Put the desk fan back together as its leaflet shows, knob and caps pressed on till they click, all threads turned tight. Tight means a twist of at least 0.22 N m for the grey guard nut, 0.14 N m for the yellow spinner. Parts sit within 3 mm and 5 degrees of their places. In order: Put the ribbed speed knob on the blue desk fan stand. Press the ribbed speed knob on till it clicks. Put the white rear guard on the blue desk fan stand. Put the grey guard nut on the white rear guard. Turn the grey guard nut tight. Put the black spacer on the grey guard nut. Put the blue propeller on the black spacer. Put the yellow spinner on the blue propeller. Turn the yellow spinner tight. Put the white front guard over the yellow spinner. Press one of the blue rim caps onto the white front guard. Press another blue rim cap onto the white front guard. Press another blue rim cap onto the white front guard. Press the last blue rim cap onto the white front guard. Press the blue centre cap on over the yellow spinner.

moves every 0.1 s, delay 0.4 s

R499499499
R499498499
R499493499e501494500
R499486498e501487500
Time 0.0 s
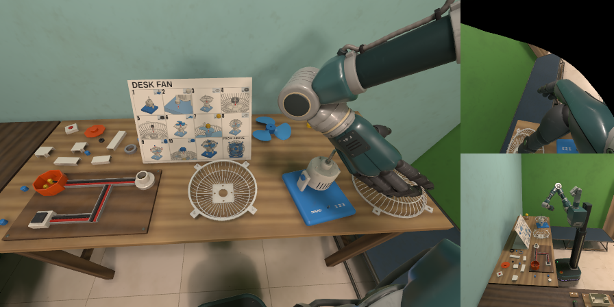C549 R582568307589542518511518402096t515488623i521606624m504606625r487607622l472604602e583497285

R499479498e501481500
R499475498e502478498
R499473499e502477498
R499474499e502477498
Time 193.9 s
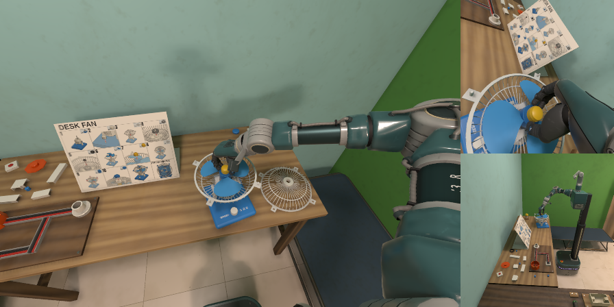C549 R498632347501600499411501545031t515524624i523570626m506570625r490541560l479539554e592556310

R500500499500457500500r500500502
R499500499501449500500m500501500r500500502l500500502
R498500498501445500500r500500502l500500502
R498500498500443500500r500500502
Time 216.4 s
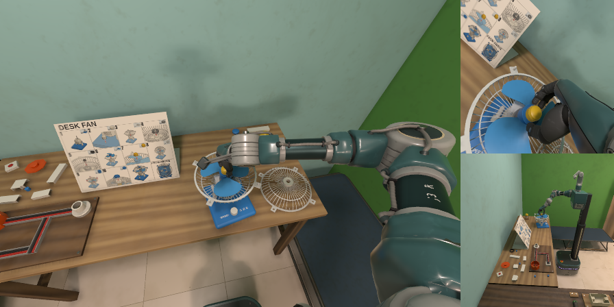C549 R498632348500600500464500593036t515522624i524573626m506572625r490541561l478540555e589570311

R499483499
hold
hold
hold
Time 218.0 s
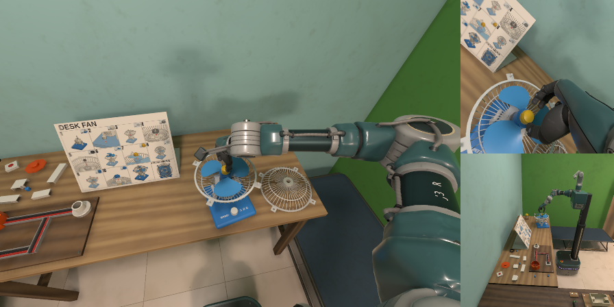C549 R498624347500600500464500593038t515520624i524574626m506572625r490540566l479539560e589567311

Ri495512496m501494473
Rm500498491
Rm500500497
hold
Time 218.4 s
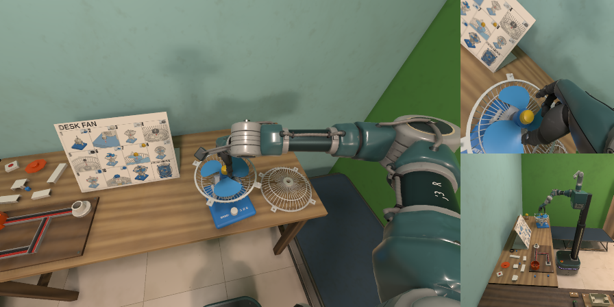C549 R498624347500600500464500593063t515494625i517600626m506544586r490540566l479539560e589567311

hold
hold
hold
hold
hold
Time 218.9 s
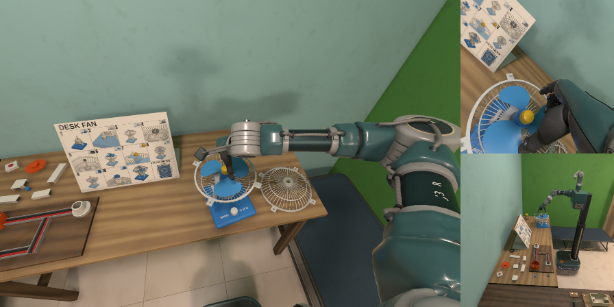C549 R498624347500600500464500593072t515488623i515605623m506543574r490540566l479539560e589567311

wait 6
R510495504501500500500t500504501i500490502
R522491510502500501500t500509501i500484501
R537491514508501502500t500513501i500484496e534493474
R547496513516501503500t500512499i500487489e543498462
R554503511524503504500t500511494i500495493e545507452
R555509508528505504500t500511487i500497493e542512448
R554515506527507502500t500504494i500497494e533510453
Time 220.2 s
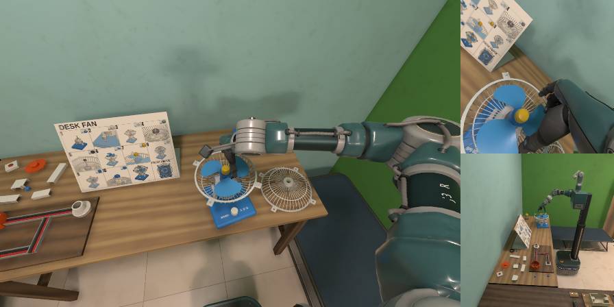C549 R506621351499600504464496593055t515497624i515589624m506543574r490540566l479539560e597565306

R552519505523507499500t500503493
R550524505513508498500t500503499i500498500
R548528505502508498500t500507497i501495500m500500498r500500498l500500498
R547532506489509499500t500501499i500499500m501500500r499500500l501500500
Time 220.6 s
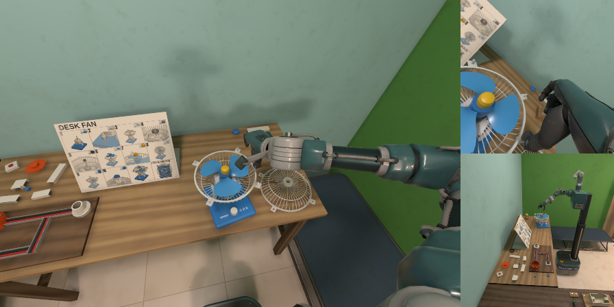C549 R525623357495594534470466589037t515511616i515582614m506543574r490540566l479539560e612568287

R544535505480509500500t500502499i500497498m500500499r500500499l500500499
R539539504474508502500t500505500i500496498m500500497r500500497l500500497
R533541502472507503500t500499498i500503500m500500501r500500501l500500501
R526540501476506504500t500497497m500500502l500500501
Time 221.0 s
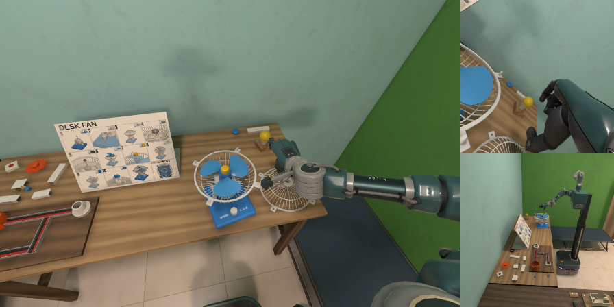C549 R546633360501588547479455587031t515515612i516577611m506544573r490540565l478539559e618569278

R518537499483505503500t500496498r500500502e494502512
R512530496491503502500r500500501l500500501
R507521496497502500500
R503512496
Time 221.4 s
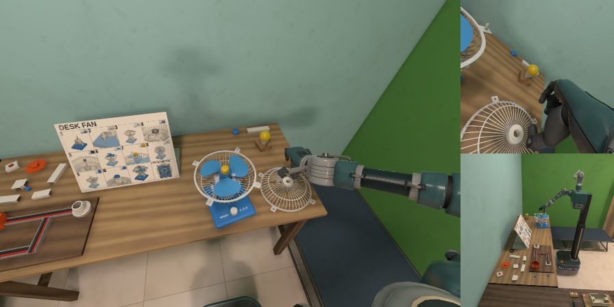C549 R561650361502599512489488599029t515516611i516577610m506543573r490540565l479539558e617568279

R500504498
R499500499500500500500
hold
hold
